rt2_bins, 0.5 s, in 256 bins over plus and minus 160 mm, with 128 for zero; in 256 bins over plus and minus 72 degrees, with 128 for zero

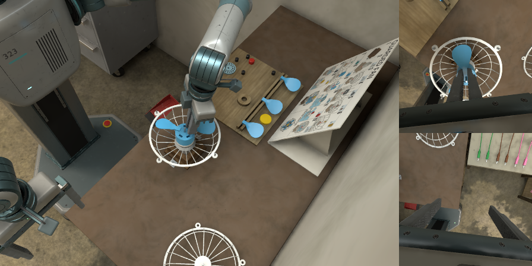R 508 -269 237, 0 0 -100, 0 -100 0, 128. L 540 158 143, -8 -11 -99, 81 -59 0, 11. Base. Camera 841 -210 952, -29 40 -87, 78 63 3

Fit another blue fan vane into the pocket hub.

0 128 128 128 128 128 128 0 128 128 127 128 128 128 203 128 128 128
